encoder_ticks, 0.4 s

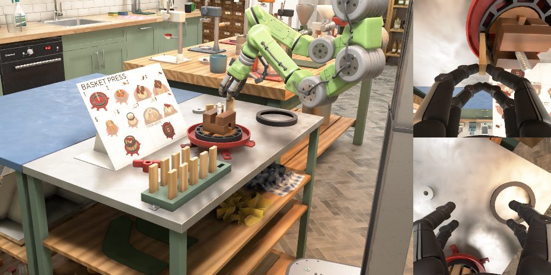R joints 14 -20 82 54 114 142 -86, 479 -342 193, 5 -18 -98, -98 -21 -1, 89, tips 19 -52 147, 18 53 147, -18 53 147, -18 -52 147. L joints -35 -9 47 83 131 117 69, 507 -55 173, 44 -11 -89, 25 97 0, 6, tips 18 11 146, 18 -11 146, -18 -4 146, -18 6 146. Torso joints 781. Base. Camera 87 1549 630, 28 -89 -36, -95 -30 2
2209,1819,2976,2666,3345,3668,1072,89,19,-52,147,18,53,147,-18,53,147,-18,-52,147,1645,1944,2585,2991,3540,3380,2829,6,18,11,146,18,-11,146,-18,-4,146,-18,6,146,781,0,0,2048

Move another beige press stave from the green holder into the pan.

2209,1819,2975,2666,3345,3667,1072,89,19,-53,147,18,53,147,-18,53,147,-18,-53,147,1638,1937,2566,3005,3546,3339,2859,0,18,-5,138,18,12,134,-18,19,132,-18,-16,133,781,0,0,2048
